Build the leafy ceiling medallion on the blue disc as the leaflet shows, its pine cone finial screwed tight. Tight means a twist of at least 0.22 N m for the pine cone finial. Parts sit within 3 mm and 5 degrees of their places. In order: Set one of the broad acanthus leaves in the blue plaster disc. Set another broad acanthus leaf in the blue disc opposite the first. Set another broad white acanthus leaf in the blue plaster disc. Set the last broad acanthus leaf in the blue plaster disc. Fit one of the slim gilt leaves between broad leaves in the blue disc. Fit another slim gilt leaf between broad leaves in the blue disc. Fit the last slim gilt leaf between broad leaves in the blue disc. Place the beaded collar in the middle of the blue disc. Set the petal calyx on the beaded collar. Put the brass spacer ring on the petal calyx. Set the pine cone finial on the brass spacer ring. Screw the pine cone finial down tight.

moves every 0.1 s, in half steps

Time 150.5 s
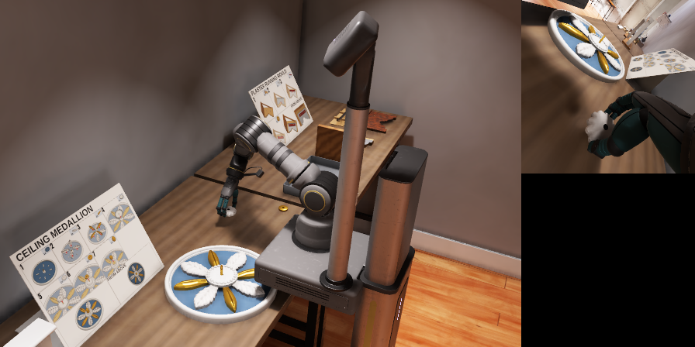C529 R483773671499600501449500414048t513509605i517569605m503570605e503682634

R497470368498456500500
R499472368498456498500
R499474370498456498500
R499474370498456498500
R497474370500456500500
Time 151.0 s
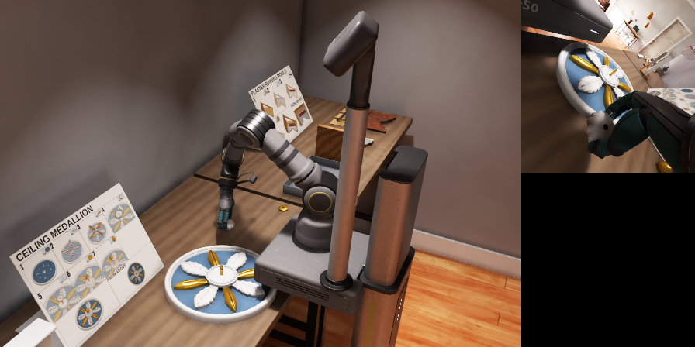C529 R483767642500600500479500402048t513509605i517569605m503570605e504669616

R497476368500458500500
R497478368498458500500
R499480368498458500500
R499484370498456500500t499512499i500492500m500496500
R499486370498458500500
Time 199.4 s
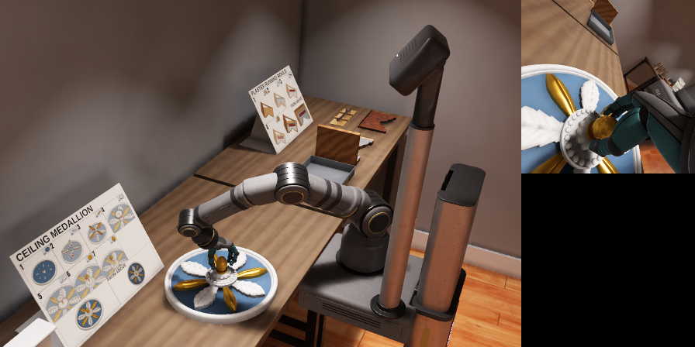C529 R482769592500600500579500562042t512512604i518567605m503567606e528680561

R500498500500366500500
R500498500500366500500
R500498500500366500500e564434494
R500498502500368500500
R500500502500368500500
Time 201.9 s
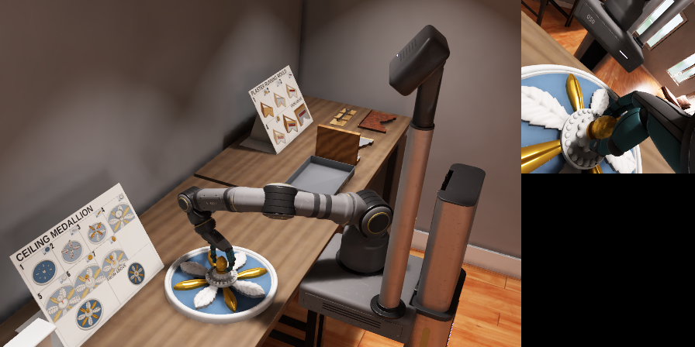C529 R482769592500600500585500447042t512512604i518567605m503567606e520697563

R500498502498366500500t500505500i500496500m500495500
R498498502498366500500i500495500
R500498500500380500500t500505500i500495500m500494500
R500498500500410500500t500504500i500495500m500494500e533490434
R502498502500444500500t500504500i500495500m500494500
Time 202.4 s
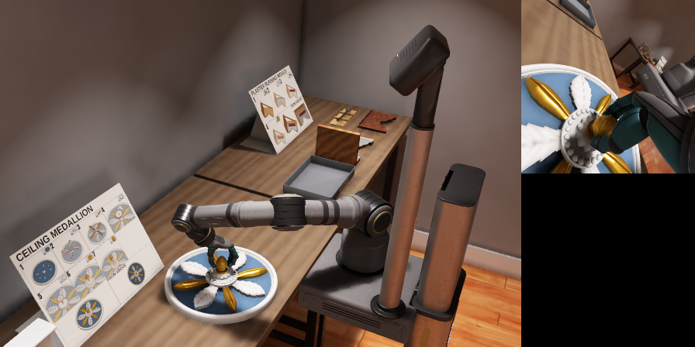C529 R482769592500600500593500536031t513517604i518561605m503560606e525696550

R500500502500474500500t500504500i500495500m500494500
Rt500499500i500499500m500494500
Rt500504499i500498499m500498499
Rt501511498i499494499m500497498
Rt501517496i499490497m501495497
R500498502500506500500t501514497i499491498
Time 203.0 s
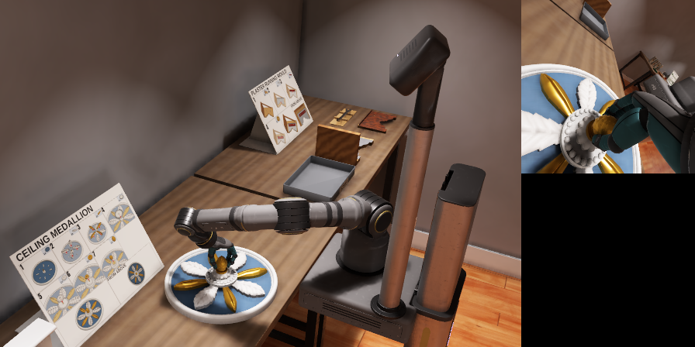C529 R482769592501600500588500547025t513519604i518558605m503557605e527696547

R502498502500520500500t501514497i500490498m501493498
R502498502500546500500
R502498502500580500500
R502500502500610500500t502515496
R502500502500624500500t502516496i499490497
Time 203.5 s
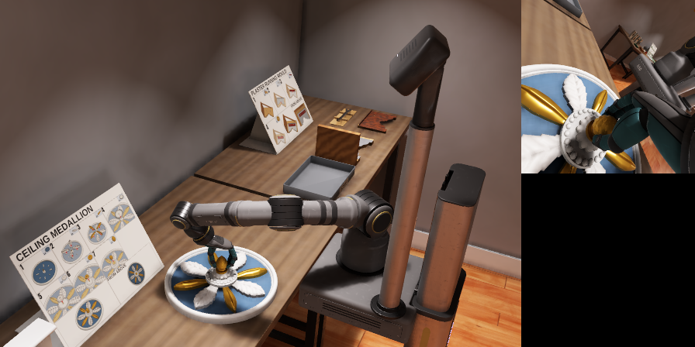C529 R482769592500600500600500507025t512519604i518557605m504556606e523698555

R502500502500630500500
R502500502498632500500
R502498502498632500500e499466544
R502498502500632500500
R500498500500632500500
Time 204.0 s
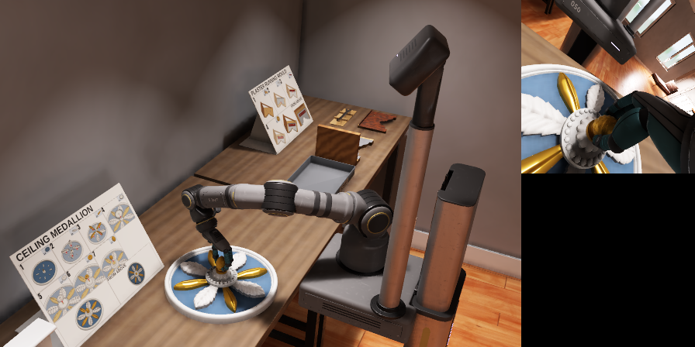C529 R482769592500600500561500421025t512519604i518557605m504556606e520694566

R500500500500632500500
R500500500500630500500t504517496
R502498500500630500500e530446475
R502498502500630500500
R502498502500630500500
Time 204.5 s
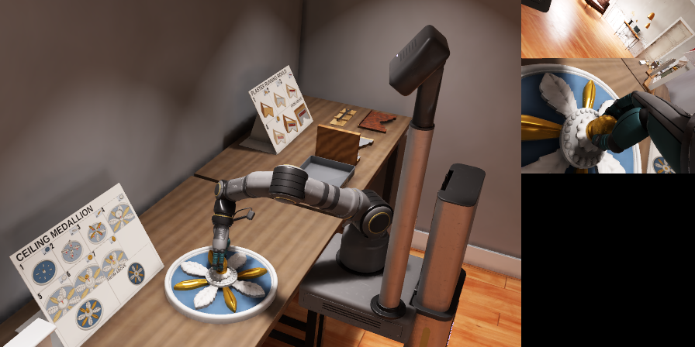C529 R482769592500600500467500406025t513519604i518557605m504556605e526682563

R502498500500630500500e549450449
R502500500500630500500
R500500500500630500500
R500498500500630500500e567462438
R500498500500630500500
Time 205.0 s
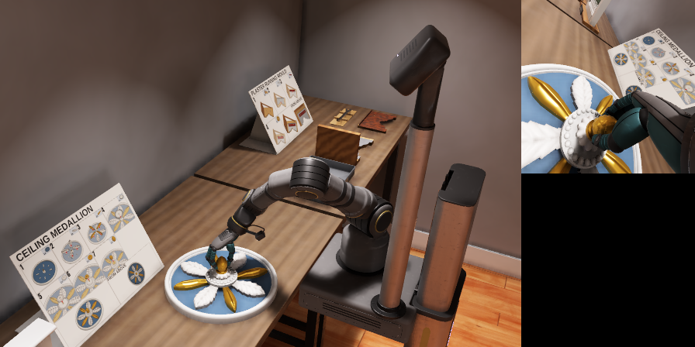C529 R481769592500600500403500476025t513519604i518557605m504556605e538671551

R500500500500630500500e565474452
R502500500502630498500
R500502502502630498500
R498498502504628501500
R496496501504628503500
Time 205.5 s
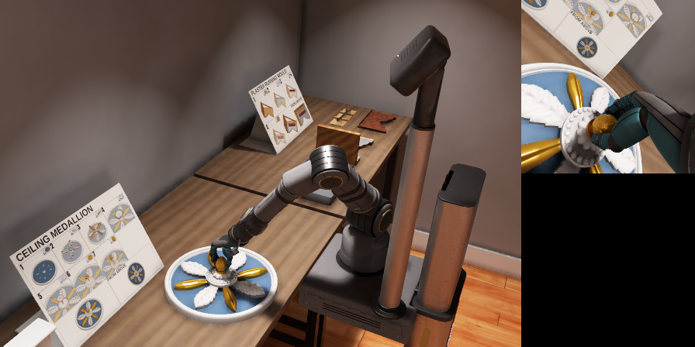C529 R482769592500600499427501568024t514520605i518557605m504556605e547662553

R498496502502630500500
R498498500500630498500
R498498500498630498500
R498500500498630500500
R498500502500630500500t501517495m500495498
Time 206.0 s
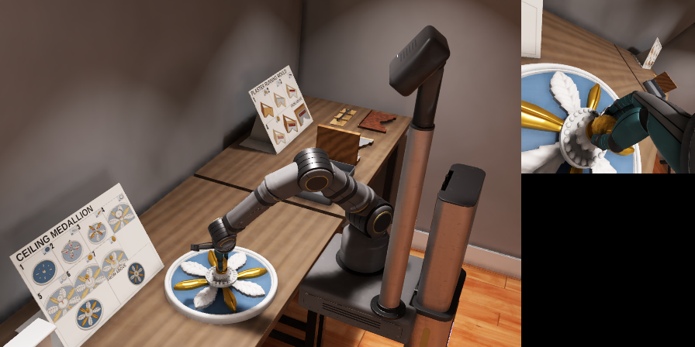C529 R482769592500600500516500599024t514519605i518557605m504555605e537669556

R498500502500630500500
R498498502500630498500
R500498502500628498500
R500498502500616498500t501510498i499494499m500497499
R500498502500588500500t501502500i500499500m500499500
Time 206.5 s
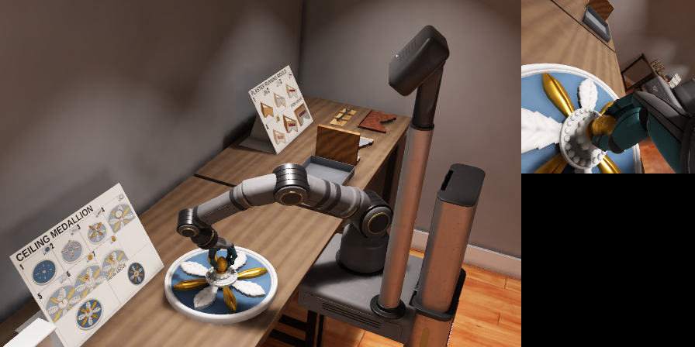C529 R482769592500600500591500542025t512519604i518557605m504556605e525683563

R500498502500554500500t501499500i500501500m500501500
R500498502500526500500t502499500i500502500m500501500
Rt502499500i500502500m500502500
Rt502498500i500502500m500502500
Rt501494500i500507500m500510500
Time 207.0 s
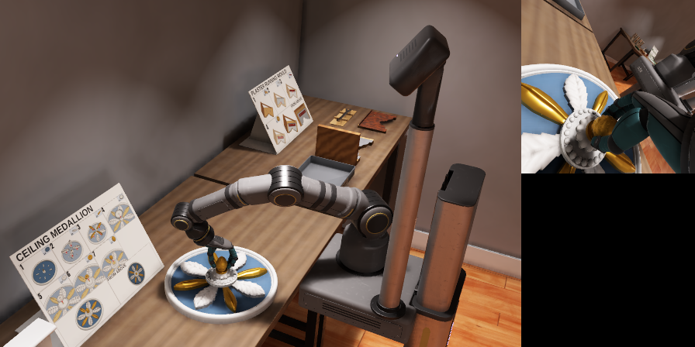C529 R482769592501600500598499519030t513516604i518560605m503558606e523686566

Rm500508500
Rt500497500i499505500m500506499
hold
R500500502498494502500
R500500502498480502500
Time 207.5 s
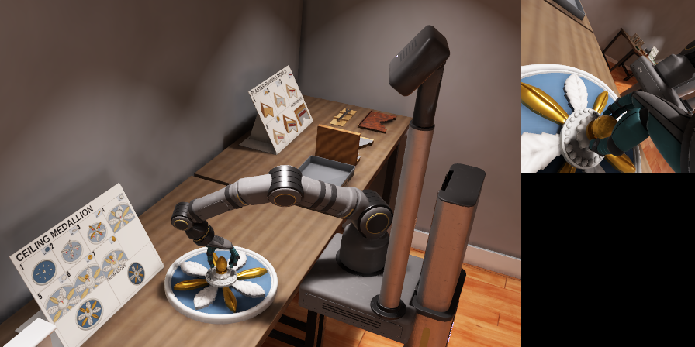C529 R482769592500600500598500520042t513512604i518566605m503566605e523686566

R500500502500458500500
R500498502500430500500
R500498502500410500500
R500498500500400500500
R500498500500398500500t500505500i500495500m500496500
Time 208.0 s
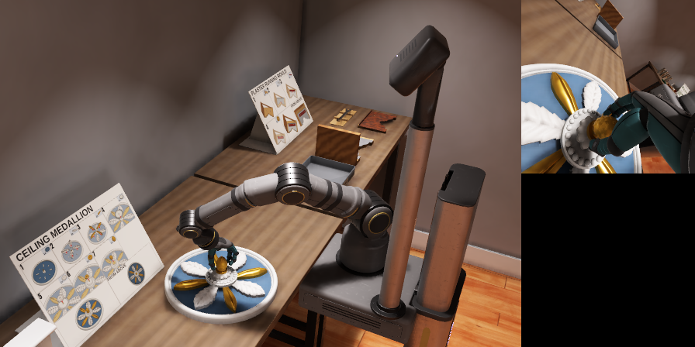C529 R481769592500600500576500565042t513512604i518566605m503566605e528680560

R500498500500396500500t500506500
R502498502500406500500i500495500m500495500
R502500500500426500500t500505500i500494500m500496500
R500500500500452500500t500504500i500494500m500496500
R500500502t500504500i500494500m500496500
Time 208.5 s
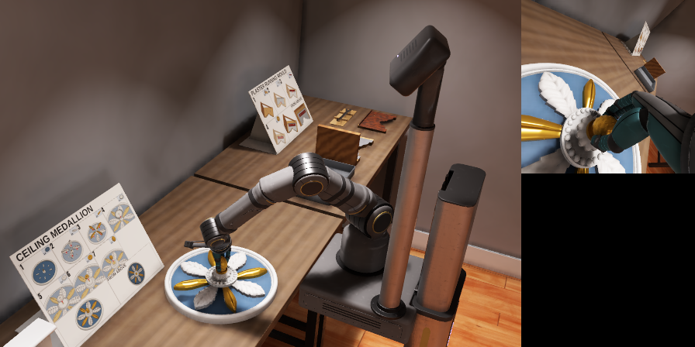C529 R482769592501600500522500598029t513518605i517559606m503560605e536671556

R500498502500492502500t499499500i500499500m500496501
Rm500496500
Rt500509498i500492498m500499499
Rt501520495i500486496m500496498
R500500500500506500500t501518495
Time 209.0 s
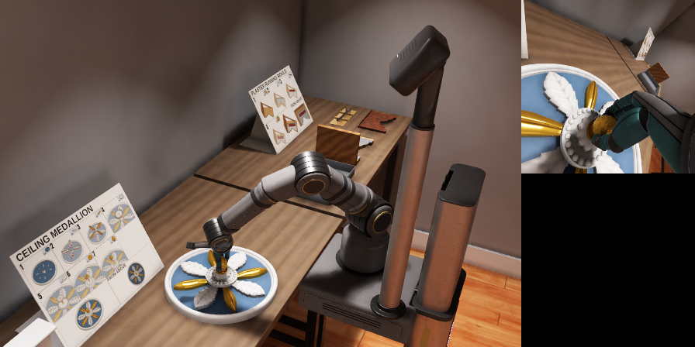C529 R482769592500600500519500598025t513520604i518558606m503558605e537670555

R500498502500518500500t502519495i499486496m500494498
R500498502500532500500i499485496
R500498502500540500500t502519495i499485495
R500498502500542500500t504521494i499484495
R502498502500542500500t506523492i499483494m501493497
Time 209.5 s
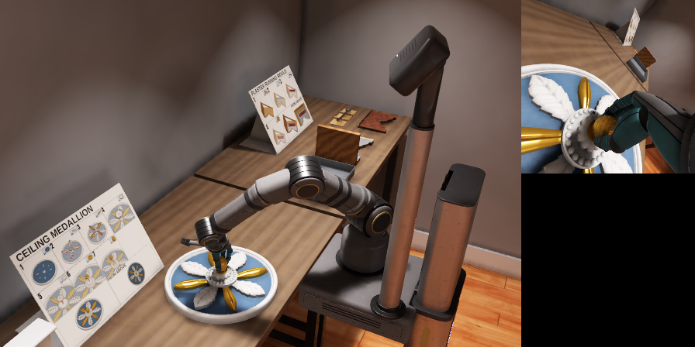C529 R481769592500600500542500591024t509520604i518557605m503557605e534673556

R502498502500542500500t508526491i499481493m501492497
R502498502498544500500
R502498502498544500500m500492497
R502498502500544500500t510526491
R502498502500542500500
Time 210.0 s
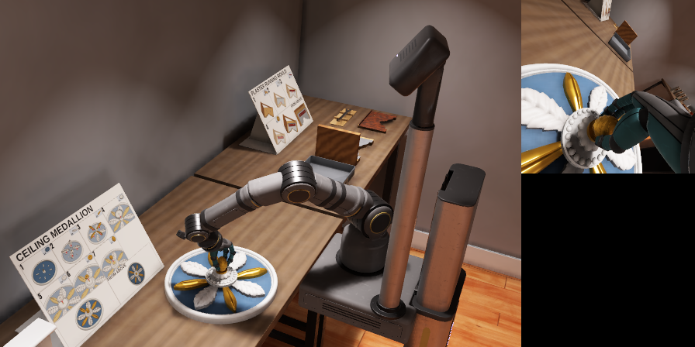C529 R481769592500600500569500573023t508521604i520556605m504557605e530678558

R502498502500542500500
R502498502500542500500t512526491
R502498502500544500500
R502498502500544500500
R502498502498544500500t514526490i496482493
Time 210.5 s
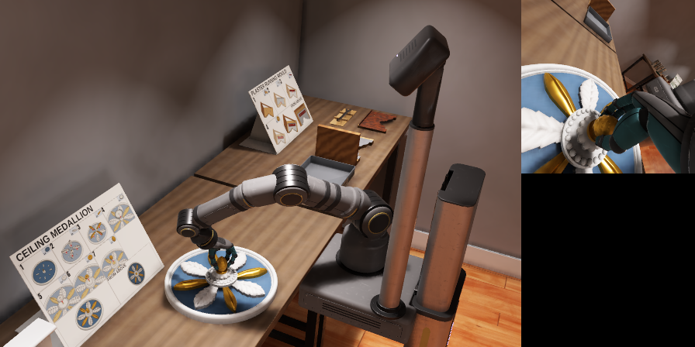C529 R481769592500600500588500548023t507521604i521556605m504557605e526682562

R502498502498544500500
R502498502500544500500
R500498500500538500500t516527490
R500498500500526500500
hold
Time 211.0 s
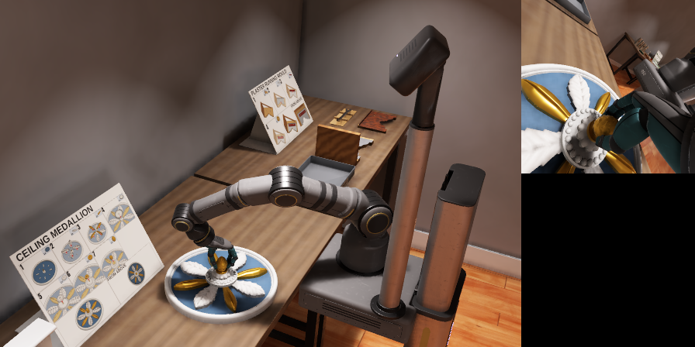C529 R482769592500600500597500524023t507521604i518556605m504557605e523686565

Rt518527489
hold
hold
R500496502t511517496i498488497m500495499
Rt502503500i500498500m500499500
Rt500499500i500501500m500501500
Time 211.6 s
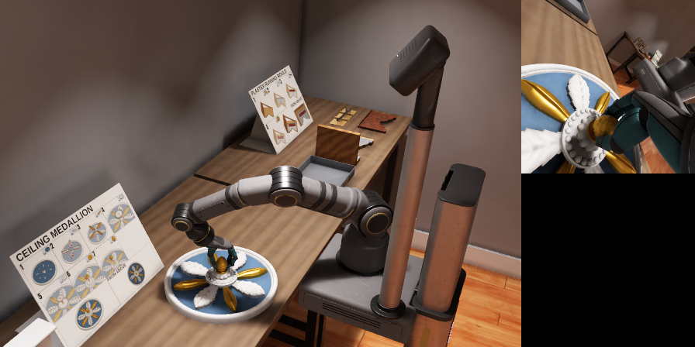C529 R481769592500600500597500524025t507520604i519558606m504558605e523686566

R502494502i500499500m500499500
R502480500t501500500i500500499m500500499
R502458500t501499500i500500499m500500499
R506426501t502494500i499505499m500506499
R516404501t503496500i499504500m500505500
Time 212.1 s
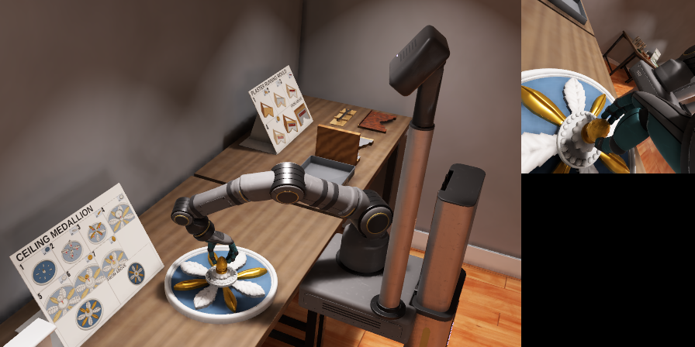C529 R482763592500600500597500522030t507517604i519560605m504560605e525682566

R545402497t504493500i499508500m500509500
R574412492t504490500i500511500m500512500
R595428489t503486500i500515500m500515500
R599442488t502487500i500513500m500513500
R581456491m500507500
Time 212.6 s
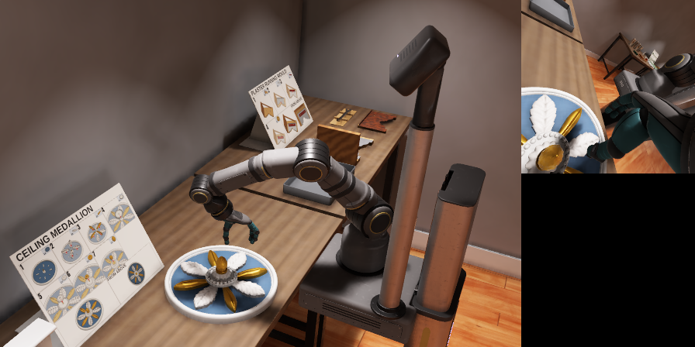C529 R496745590499600500597501522062t512502604i518577605m504578605e540664564

R558468495
R531482499
hold
hold
hold
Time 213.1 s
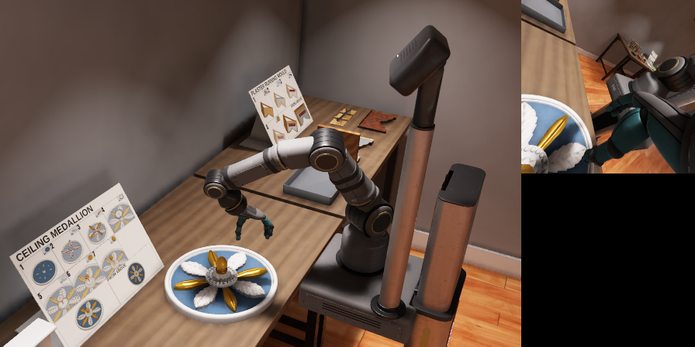C529 R504741589500600500597500522069t513498604i518580605m504580605e547658565

hold
hold
hold
hold
hold
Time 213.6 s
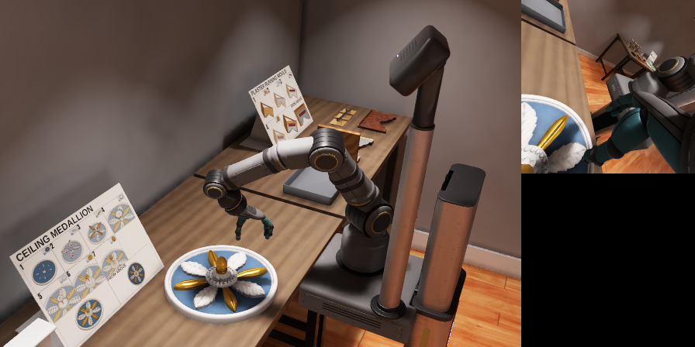C529 R504741589500600500597500522069t513498604i518580605m504580605e547658564

hold
hold
hold
hold
hold
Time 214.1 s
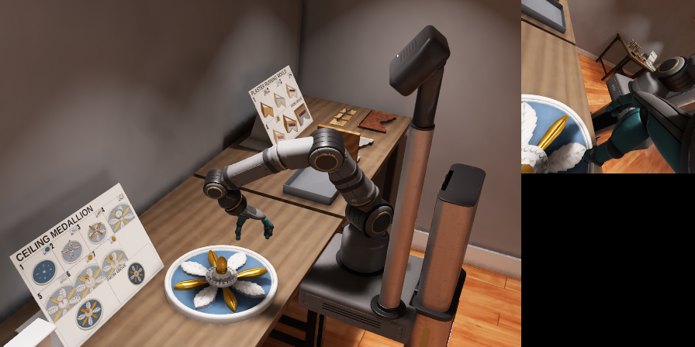C529 R504741589500600500597500522069t513498604i518580605m504580605e547658564

done
